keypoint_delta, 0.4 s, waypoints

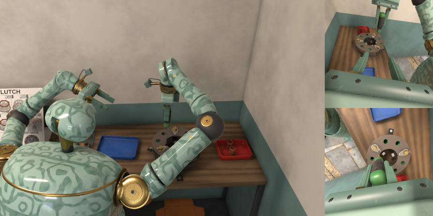R 30 724 1048, -3 100 0, 8 0 100, 29. L -216 706 1101, 88 42 -23, -26 0 -97, 52. Base. Camera 991, 1 55 84, 100 -2 0

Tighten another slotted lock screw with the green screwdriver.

R498502497491500544517500468 L499501501501499500501499500 B499499500
